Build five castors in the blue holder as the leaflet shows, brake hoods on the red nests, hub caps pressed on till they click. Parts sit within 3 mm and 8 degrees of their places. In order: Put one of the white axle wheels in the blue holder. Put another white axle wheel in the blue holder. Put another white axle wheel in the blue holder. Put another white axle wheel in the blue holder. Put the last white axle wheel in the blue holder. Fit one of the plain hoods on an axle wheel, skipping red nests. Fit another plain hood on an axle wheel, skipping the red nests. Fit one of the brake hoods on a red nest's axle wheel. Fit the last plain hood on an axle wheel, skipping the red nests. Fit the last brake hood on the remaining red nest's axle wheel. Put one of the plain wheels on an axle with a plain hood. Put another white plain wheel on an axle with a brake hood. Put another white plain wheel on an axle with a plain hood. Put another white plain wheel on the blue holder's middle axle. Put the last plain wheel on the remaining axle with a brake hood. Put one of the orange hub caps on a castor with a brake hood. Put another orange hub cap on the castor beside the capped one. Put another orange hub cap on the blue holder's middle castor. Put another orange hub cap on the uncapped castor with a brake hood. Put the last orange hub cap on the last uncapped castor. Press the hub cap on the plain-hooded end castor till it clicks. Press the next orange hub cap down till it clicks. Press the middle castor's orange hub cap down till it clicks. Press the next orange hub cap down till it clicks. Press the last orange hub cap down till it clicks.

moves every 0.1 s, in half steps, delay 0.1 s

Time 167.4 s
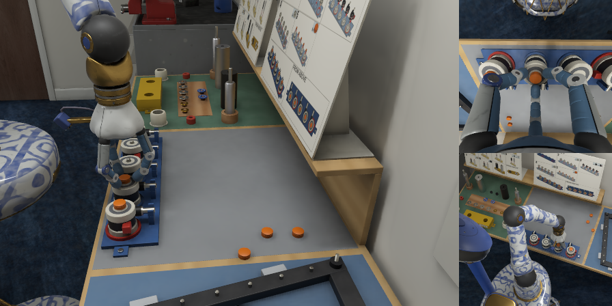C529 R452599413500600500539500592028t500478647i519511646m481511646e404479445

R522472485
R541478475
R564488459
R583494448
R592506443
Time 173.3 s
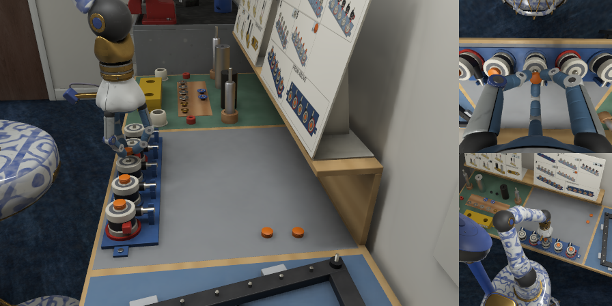C529 R450596433500600500539500592017t500485646i515508646m485509646e394478451

R499508498
R499516496
R501518497
R500514500
R500508500
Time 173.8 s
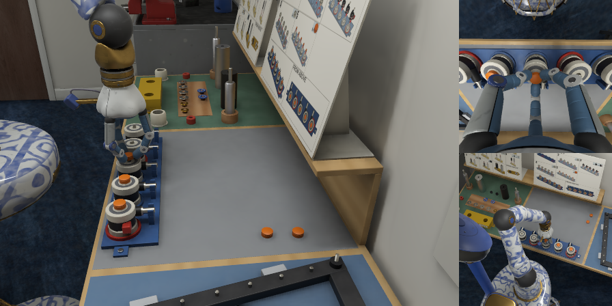C529 R449600432500600500539500592017t500485646i515508646m485509646e396479452

hold
Rt500503499i495499498m505497498
hold
Rt500502499i496499498m504498498
Rt500501500i499499500m501499500
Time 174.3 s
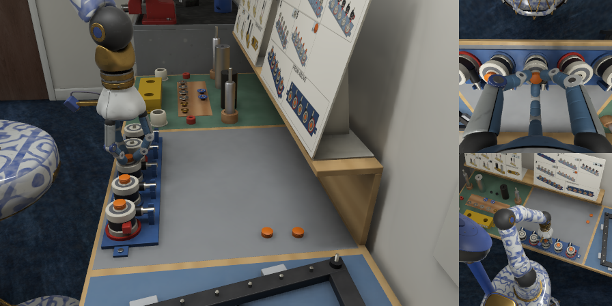C529 R449600432500600500539500592017t500484646i514509646m485509646e397479452

Rt500499500i501500500m500501500
Rt500499500i502500500m499501500
Rt500498500i502501500m498501500
Rt500498500i502501500m498501500
Rt500497500i503502500m497501500
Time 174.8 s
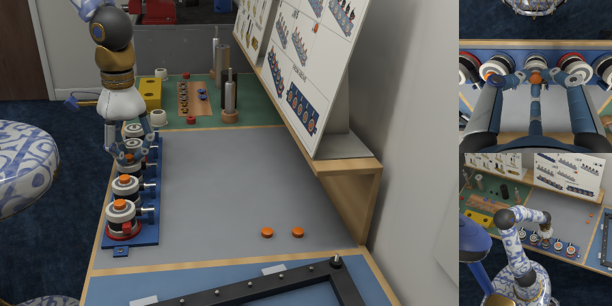C529 R449600432500600500539500592022t500482646i517510646m483510646e397479452

Rt500496500m498501500
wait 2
Rt500499500
hold
R500496500
R500484500
